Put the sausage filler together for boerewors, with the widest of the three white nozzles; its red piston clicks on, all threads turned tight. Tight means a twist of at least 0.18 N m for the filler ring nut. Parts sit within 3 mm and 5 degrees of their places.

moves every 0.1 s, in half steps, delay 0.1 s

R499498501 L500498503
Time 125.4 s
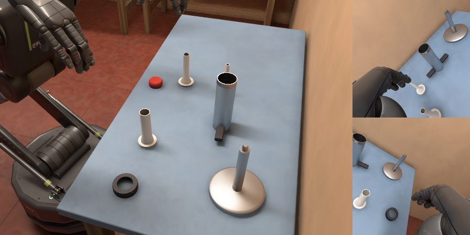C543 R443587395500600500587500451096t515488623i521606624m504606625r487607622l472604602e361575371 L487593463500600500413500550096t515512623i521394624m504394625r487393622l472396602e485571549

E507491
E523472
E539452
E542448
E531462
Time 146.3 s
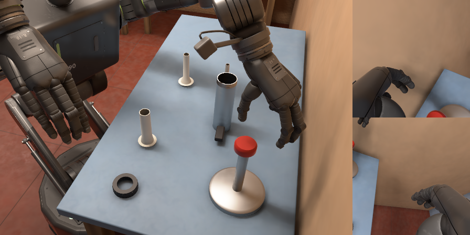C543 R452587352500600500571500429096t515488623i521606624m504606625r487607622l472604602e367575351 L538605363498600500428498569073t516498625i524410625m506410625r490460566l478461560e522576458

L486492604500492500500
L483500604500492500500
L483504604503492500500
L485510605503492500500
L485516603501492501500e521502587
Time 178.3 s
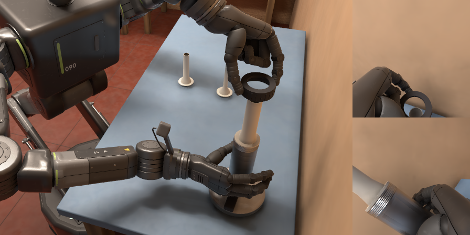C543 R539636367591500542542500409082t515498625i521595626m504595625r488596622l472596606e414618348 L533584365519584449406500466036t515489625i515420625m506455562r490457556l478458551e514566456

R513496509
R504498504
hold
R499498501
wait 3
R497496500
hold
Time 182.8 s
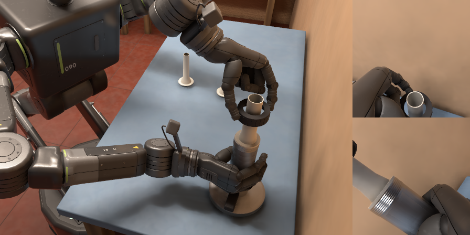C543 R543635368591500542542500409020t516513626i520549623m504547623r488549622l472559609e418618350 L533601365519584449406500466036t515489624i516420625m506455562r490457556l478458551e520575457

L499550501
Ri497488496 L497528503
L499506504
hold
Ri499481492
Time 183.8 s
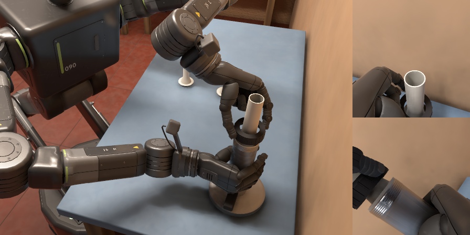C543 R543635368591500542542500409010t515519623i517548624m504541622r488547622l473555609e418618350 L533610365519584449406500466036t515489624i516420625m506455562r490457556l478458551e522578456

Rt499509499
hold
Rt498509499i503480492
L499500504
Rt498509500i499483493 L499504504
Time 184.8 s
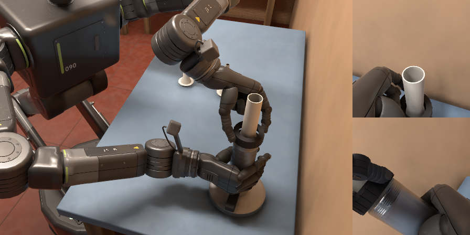C543 R544635367591501542542501409013t514519623i524554627m504541622r488547622l473557609e418618350 L533613365519584449406500466036t515489624i516420625m506455562r490457556l478458551e523579456

L500508503
L499506501
hold
Rt501508500l499501500
hold
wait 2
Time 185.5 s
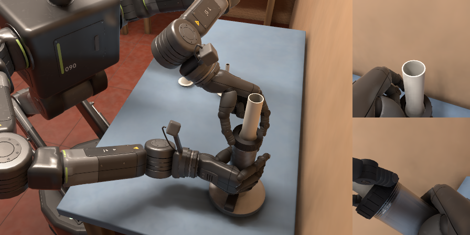C543 R543636367591500542542501409013t515519623i523552626m504541622r488547622l472558609e418618350 L533615365519584448406500466036t516489624i514421625m506455562r490457556l478458551e523579457

hold
Lt500485498
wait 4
Rt502509500i496483493
Lt499484498i502514498
hold
hold
hold
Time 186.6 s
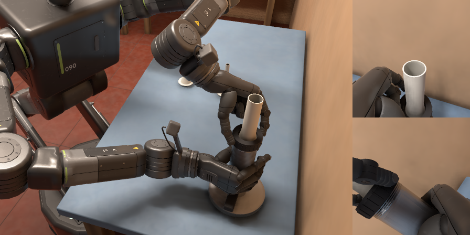C543 R543635367591500542542500409015t516517623i523555627m504541622r488547622l472558609e418618350 L533615365519584448406500466037t516489624i515421625m506455562r490457556l478458551e523580457

hold
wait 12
Ri497479491
Lt498484499
hold
hold
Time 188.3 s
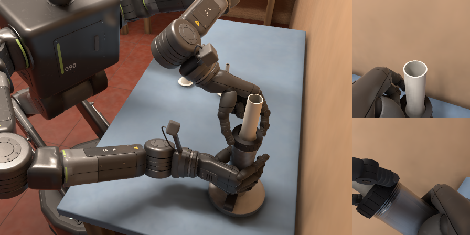C543 R543635367591500542542500409013t516518623i520550625m504541622r488547622l472558609e418618350 L532615365519584448406500466037t515489624i515421625m506455562r490457556l478458551e523580457

hold
hold
hold
Rt499510499i500485494
hold
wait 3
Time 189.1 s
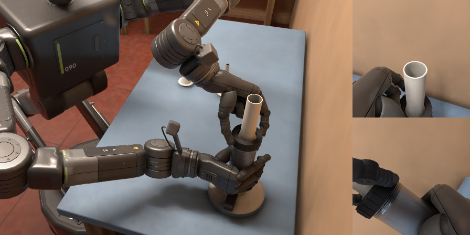C543 R543635367591500542542500409015t516518623i523555627m504541622r488547622l472558609e418618350 L532615365518584448406500466037t515490624i515421625m506455562r490457556l478458551e523580457

hold
hold
hold
hold
Rt501509500i496478491
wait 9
Rt502510500i496478490
hold
hold
hold
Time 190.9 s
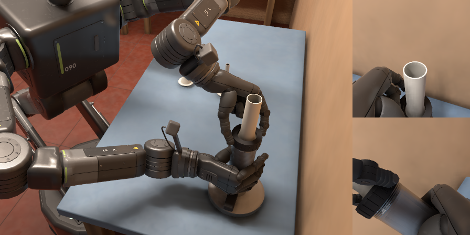C543 R543635367591500542542500409012t517517623i520547624m504541622r488547622l472558609e418618350 L532615365518584448406500466037t514490624i515421625m506455562r490457556l478458551e523580457

Rt500511499
hold
L502500504500502500500t500484498
R500498506500498500500 L504500504500524500500
R499498507500496500500 L507500504500550500500
R500498508500496500500t499509500i499486494 L510500504500572500500
R502500507499494499500 L511500502500584500500e553530581
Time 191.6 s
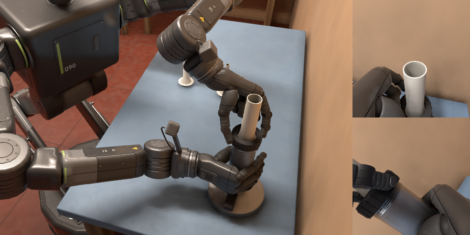C543 R543635367590500543543501410010t516519623i520547624m504541622r488547622l472558609e417618350 L533615365509584446402499482037t515490624i515422625m506455562r490457556l478458551e527581462

R500500508499494499500 L510500501500584500500e544532573
R499500507500494500500 L508500500499578499500e532532554
R499500507500492500500 L507500498499570499500
R499500507500492500500 L507498498499564499500
R499500507500494500500 L506500497497556500500
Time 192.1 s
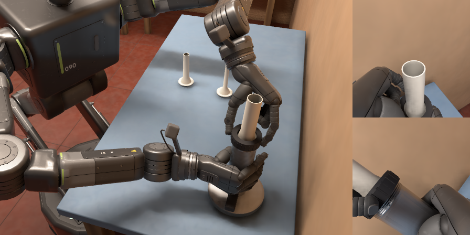C543 R543635368588500548548500412013t515517623i520551625m504541622r488547622l472558609e416619349 L533615365473584453413499549037t516490624i515422625m506455562r490457556l478458551e537588478

R499500507500494500500 L506498497497554500500
R499500507499494499500 L504498498500552500500
R500500506499494499500 L504500496500552500500
R500500506500494500500 L506500497500552500500
R500500506500494500500 L504500496499554499500
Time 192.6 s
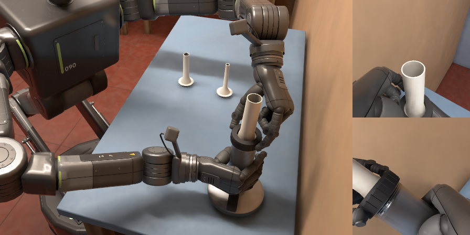C543 R543635369584500554554500416013t515517623i520550625m504541622r488547622l472558609e415621349 L533615364452584473450499586037t516490624i515422625m506455562r490457556l478458551e537598473

R499500507500494500500 L503500497497552500500
R499500507500494500500 L501498499497544500500
L501500499499526501500
L501498501500510500500
Rt499510499
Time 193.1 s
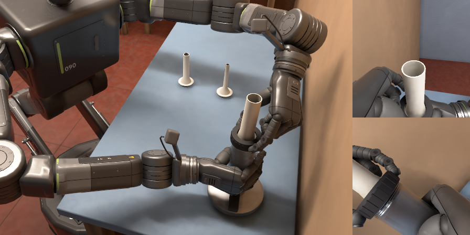C543 R542635369582500557557501418013t515517623i520550625m504541622r488547622l472558609e414622349 L533615364445583490482499598037t516490624i516422625m506455562r490457556l478458551e533600463

hold
hold
R502496504499502499500 L503496503499498499500t498490499i500507499
R501496501499504499500 L504494501499496499500t500498500i500501500
R503494503500504497500 L504494501500494500500t500501500i500499500
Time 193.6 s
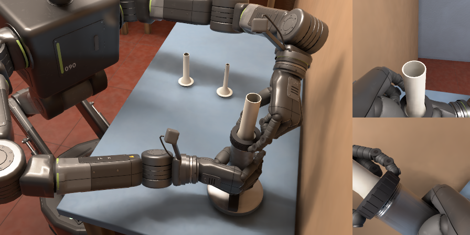C543 R542635369582500557557500417013t515518623i520550625m504541622r488547622l472558609e414622349 L533615364446584491482500598038t516491624i516422625m506455562r490457556l478458551e533600463

R503496503501506499500 L503494503500492500500t500501500i500498500
R501496501500512500500 L502496504499484499500t500501500i500498500e511494524
R501494501499518499500 L497496506499474499500t500502500i500497500
R503494497499528499500 L498496509500460500500t500504500i500493500m500501503r500501502l500501502
R503494494500538500500 L496496507500450500500m500502507r500501504
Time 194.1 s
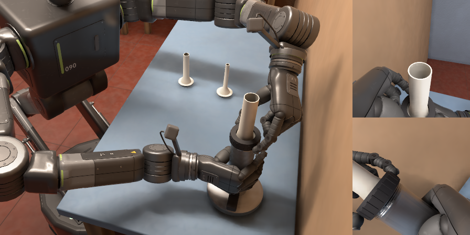C543 R543635368589499545545500411013t514517623i520550625m504541622r488547622l472558609e417619350 L534615364449584480463499593045t516495624i516417625m506455563r490458556l478458551e536598471

R503496494499542501500e545462519 L495496509500444500500t499500500m500502507r500503505l501502505
R503496494499544501500 L493498507499446501500t499497500m500501507r500501506l501501503
R500496494499544501500 L496498507499446501500m500500505
R500498494500544503500 L497500506500446500500r500499503l501501503
R500496494500544503500 L493498505500442500500m500499502r500500502e489458498
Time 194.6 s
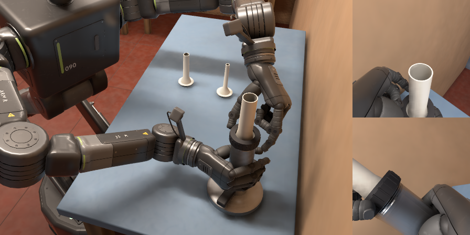C543 R543635364599499513513500401013t514517623i520550625m504541622r488547622l472558609e425615354 L533615365462584460427500568045t515495624i516413625m506457573r490460564l479460556e538592479

R500496492500546500500 L492498503500438500500r500500502
R498496490500546500500 L492496503500430500500l500500502
R498496490499544501500 L492498503501424501500
R495496490500544503500 L490498502500414500500
R495496490501544501500 L489498500500408500500e442468409
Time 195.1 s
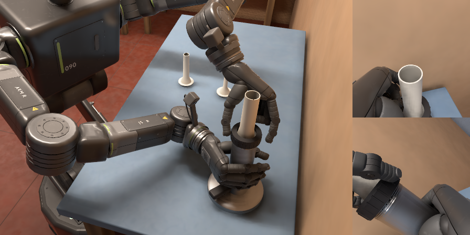C543 R543635361597500475475500403013t513517623i520549625m504541622r488547622l472558609e436618362 L533615366492584446401500515045t515494624i516413625m506456574r490460566l479461559e534583474

R495496487500540500500 L487498499500416500500e435476408
R494496489500534500500e531526540 L490498499500430500500e438488419
R495498493501522501500 L492500500501456501500
R497498494
hold
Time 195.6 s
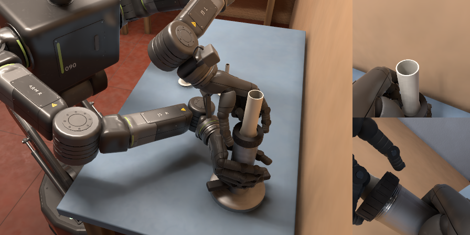C543 R541635359587500450450500413013t513517623i520549625m504541622r488547622l472558609e445622372 L532615366523584450409499458044t515494624i516413625m506456574r490460566l479461560e520578454

hold
hold
hold
L499500499
hold
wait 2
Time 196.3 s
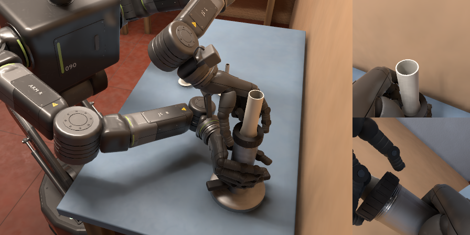C543 R541635359587500450450500413013t513517623i520549625m504541622r488547622l472558609e446622373 L533615366523584450409499458044t515494624i516413625m506456574r490460566l479461560e520578454

hold
Rt502510500i499483492
Lt500497500i499504500
R498496493500498500500 L497498500500502500500t500491500i499509500
R500496494500496500500 L497498500500504500500t501489500i500501500
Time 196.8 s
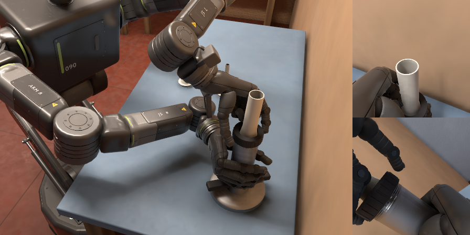C543 R541635359587500450450500413012t514517623i521547624m504541622r488547622l472558609e446622373 L533615365523584450409499458042t515492624i515414625m506456574r490460566l479461560e520578454

R498496496500496500500 L496498499500504500500t501498500i501504500
R498496496501494499500 L497498497500508500500t501497500i501509500m500500497r500500497l500500498
R498496496501490499500 L500498500500526500500t500492499i501515499l501500497
R500496497500482500500 L501498501500548500500i501514499m500500497r500500497
R501496501500472500500 L504498501500572500500t500487498i501517498m500500497r500500497l501499497e556514575
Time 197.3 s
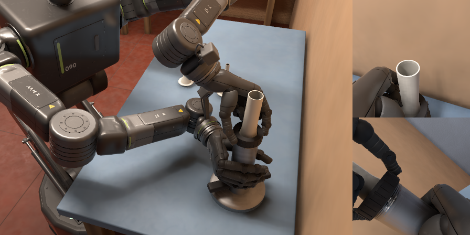C543 R542635359591500458458500409012t514516623i521547624m504541622r488547622l472558609e443622369 L533615365512584447403499476033t515485624i515418625m506456571r490460563l479461557e525578460

R503496503500464500500 L506498500500582500500m500500497r500500497
R500496503500468500500t502512500 L506498500499566499500t501485498m500500497r500500497l500500498
R500496503500478500500 L504498498499542499500t501485499i501514499m500500497r500500497l500500498
R500496503500484500500 L503496500500528500500i501513499m500500497l500500498
R500496503500484500500 L504496501500526500500m500500497r500499497l500499498e511508521
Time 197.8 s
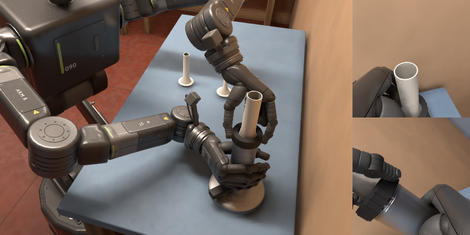C543 R543635361598499478478500402012t514517623i522547624m504541622r488547622l472558609e436620363 L533615365486584447403500525034t516488624i515421625m506456567r490460559l479460554e533583473

R499496501500484500500 L503498500500526500500
R500496503501484501500 L503498500500528500500t500484498m500499498l500499499
R500496506500474503500 L504498498500540500500t499484498m500499498r499499499l500499499
R500496508499464501500e470462473 L507498498500552500500
R500496511500458500500e472444474 L508498497499556501500
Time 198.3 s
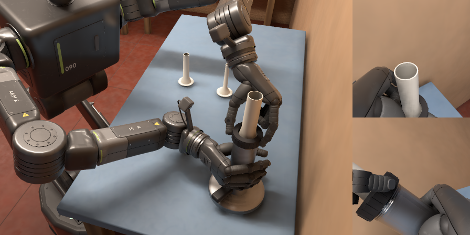C543 R544635363600500497497500400012t514517623i522547624m504541622r488547622l472558609e431619358 L533615365471584454415500553035t516488625i515422625m506455563r490458556l478459551e536586478

R500496511500456500500e471452479 L508498497500554500500
R499496513500456500500 L506498497500552500500
R496496513500458500500 L504498496500552500500
R495498512500458500500 L504500496501554501500
R495496512499458499500 L505500494500556500500
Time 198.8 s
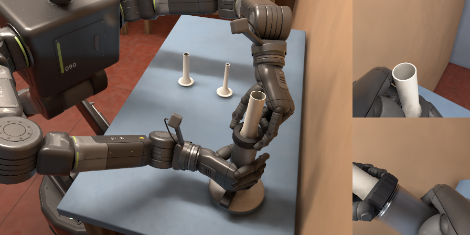C543 R544635367594499534534501406012t515517623i522548624m504541622r488547622l472558609e423610352 L533615365453584473450500586036t517490625i515423625m506455563r490458556l478459551e538595476

R493496510499462499500 L504500496499552501500t497482498i502509499r500499499
R495496509497470500500 L503500497499542501500
R495496506497482500500 L501498499500524500500
Lt495482498
L501498501500502500500
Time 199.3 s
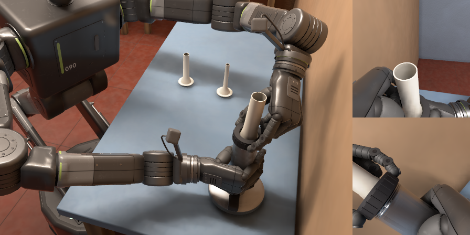C543 R543635370582501558558502418012t516517623i522548624m504541622r488547622l472558609e417614349 L533615364446584490482500598036t518490625i516423626m506455563r490457556l478459551e533599464

hold
hold
L499498501500500500500
hold
hold
hold
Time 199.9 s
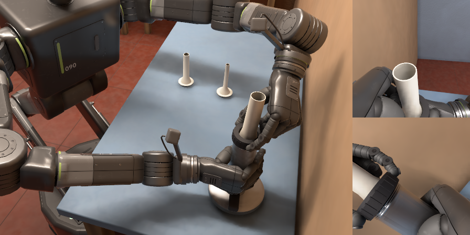C543 R543635370582501558558501418012t516517623i522548624m504541622r488547622l472558609e416615349 L532615364446584491484500599036t517490625i516423626m506455563r490457556l478459551e533599464

R499496501498504496500 L503498500500496500500t496485499i500508499
R499496501498506496500 L506498500501494501500t498494500i500503500
R499496501499506499500 L506500500503494500500t501500500i500499500
R500496500499508499500 L503500500501492499500t501500500i500498500
R499494499499512499500 L501498501500484500500t499500500i500498500
R500494497500518497500 L499498504501474501500t498499500i500497500
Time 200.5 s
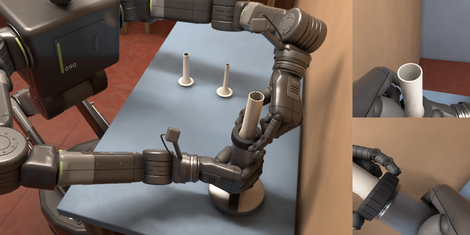C543 R543635369584500555555501416012t515517623i522548624m504541622r488547622l472558609e417614349 L533615364447584489479500598041t519494625i516422626m506455563r490457556l478459551e534599465

R501494496499528499500 L497498506501458501500t499501500i500495500m500500501r500500501
R501496493499538499500 L495498506500448500500t498502500i499492500m500501505r500503503l500501504
R500496492497542500500 L493496507499446499500m500502507r500502506l500501503e513472545
R500496492500544500500 L493496507500446500500t498500500m500502508r500501504l501502506e506466532
R498496490500544500500 L495496506500446500500t499499500m500500506r500500502l501501504e500466521
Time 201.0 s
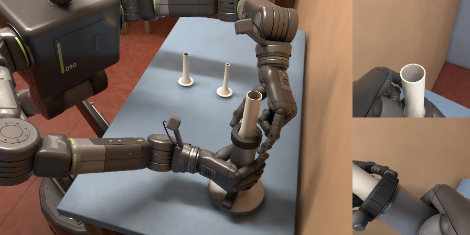C543 R544635366595499531531500405012t515517623i522548624m504541622r488547622l472558609e423610352 L533615364454584470446500584047t516497625i516414626m506456567r490460559l478459554e538596476

R498496490500544500500 L493496505500446500500t500497500m500499504r500499504l501501504e495466509
R495498490500544503500 L493498505500442500500t500497500l500500502e490466496
R497498492501544501500 L492498503500438500500m500500501e484464482
R497494492500542500500 L492496503499432501500r500500502l500500501e476460467
R497496492500542500500 L490498505500424503500
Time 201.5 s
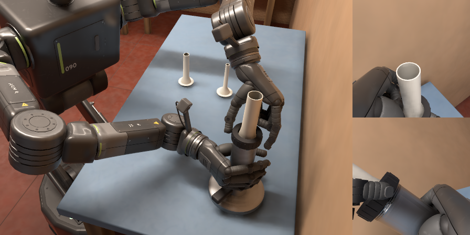C543 R543635362599500489489500401012t515517623i522548624m504541622r488547622l472558609e436612361 L533615365477584450409500542045t515494625i515413626m506456574r490459565l478461559e535584476

R494498492500544500500 L489498503500414500500r500501501
R494498492500542500500 L489498500501410499500e442472406
R495496493500538500500 L487498499500416500500e435480405
R497496494500532500500e533522538 L489498500500428500500e437488418
R497496497500520500500t502511499i497485493 L493500502501456501500
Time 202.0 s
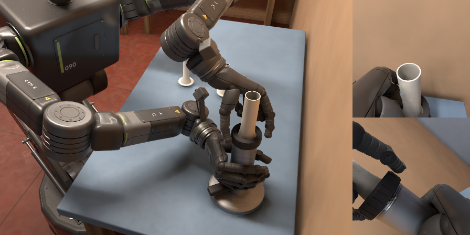C543 R542635359591499458458500409012t515517623i522548624m504541622r488547622l472558609e444615370 L533615365513583446403500476045t515494625i515413626m506456574r490460566l478461560e524578460

R499496499501508501500 L497498500
L499496501
hold
hold
hold
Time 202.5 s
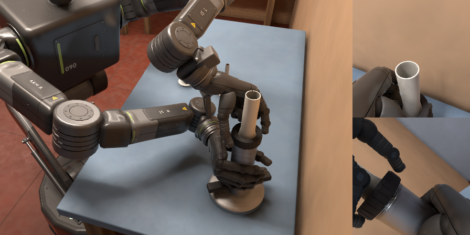C543 R541635358587499450450500413011t516518623i523548624m504541622r488547622l472558609e446617372 L532615365523584450409500458045t515494625i515413626m506456574r490460566l478461560e519577454

hold
L500498503
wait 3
R501496501500498500500e497508500 L500498506500502500500t500496500i499504500
R501496501500496500500e494512497 L502498507500504500500t500490500i499509500
R501498501500496503500e494508495 L502498504499504499500t500490500i500510500
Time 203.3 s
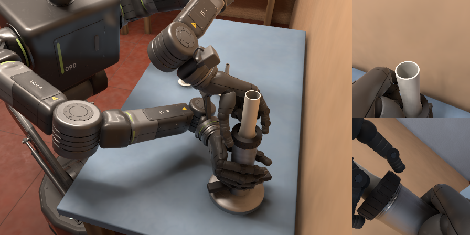C543 R541635358587499450450500413011t516518623i523548624m504541622r488547622l472558609e446618372 L533615366522584450409500458043t515493625i515414626m506456574r490460566l478461560e520577454

R501498501500494503500 L500498503500508500500t500499500i501500500
R502496504501490501500t502510500i496485493 L503498503500526500500t500495500i501503500m500500498r500500498l501500498
R503494506500482500500 L506496503500548500500t500489499i501509499m500500497r500500497
R505496507500472500500 L507498504500570500500t500488499i501510499m500500497r500500497l501500497
R506496508501464501500 L507498504500582500500t500483498i501514498m500500497r500500497e556522584
